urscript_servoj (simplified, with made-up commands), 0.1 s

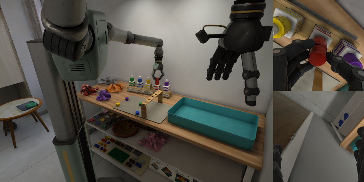R joints -26 141 25 99 -69 42 40, 515 -383 511, 0 0 -100, 0 100 0, 126, tips 0 -75 145, 23 74 147, 0 74 147, -23 74 147. L joints 55 67 -64 53 -80 -7 -109, 457 639 162, -4 0 -100, 100 -3 -4, 25, tips 0 20 144, 23 -15 145, 0 -22 147, -23 -15 146. Torso joints 926. Base. Camera 289 -753 670, -2 91 -41, 100 0 -5
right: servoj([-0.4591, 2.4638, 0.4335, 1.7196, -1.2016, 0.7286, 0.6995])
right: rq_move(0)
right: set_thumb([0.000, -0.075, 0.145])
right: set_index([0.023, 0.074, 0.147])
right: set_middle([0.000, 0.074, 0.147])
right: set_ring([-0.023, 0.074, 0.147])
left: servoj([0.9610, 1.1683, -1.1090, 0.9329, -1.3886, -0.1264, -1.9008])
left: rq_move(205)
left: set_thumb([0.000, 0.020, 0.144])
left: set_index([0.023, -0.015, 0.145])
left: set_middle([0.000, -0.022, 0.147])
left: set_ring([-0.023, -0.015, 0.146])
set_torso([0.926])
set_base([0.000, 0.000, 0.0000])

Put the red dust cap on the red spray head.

right: servoj([-0.4606, 2.4655, 0.4339, 1.7176, -1.2013, 0.7296, 0.6992])
left: servoj([0.9618, 1.1635, -1.1107, 0.9262, -1.3865, -0.1264, -1.9039])
left: rq_move(235)
left: set_thumb([0.000, 0.019, 0.144])
left: set_middle([0.000, -0.019, 0.146])
set_base([0.000, 0.000, -0.0004])
